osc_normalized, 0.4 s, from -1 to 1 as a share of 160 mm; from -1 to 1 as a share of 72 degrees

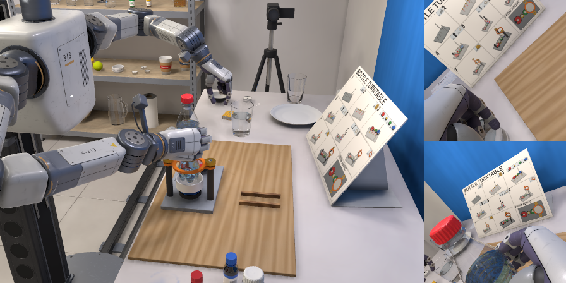R 437 -70 218, -10 94 -32, 99 10 0, 49, tips 13 15 124, 20 79 125, 4 80 126, -12 80 122, -28 76 109. L 470 308 152, 0 0 -100, -99 14 0, 14, tips 15 -26 124, 15 -68 126, 6 -43 74, -9 -40 66, -21 -39 59. Camera 632 -1004 689, -13 88 -46, 99 14 0

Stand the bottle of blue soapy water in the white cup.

[-0.001, 0.000, -0.062, 0.000, 0.000, 0.000, 0.27, 0.000, 0.000, 0.000, 0.000, 0.000, 0.000, 0.000, 0.000, 0.000, 0.000, 0.000, 0.000, 0.000, 0.000, 0.000, 0.000, 0.000, 0.000, 0.000, 0.000, 0.000, 0.70, 0.000, 0.000, 0.000, 0.000, 0.000, 0.000, 0.000, 0.000, 0.000, 0.000, 0.000, 0.000, 0.000, 0.000, 0.000]
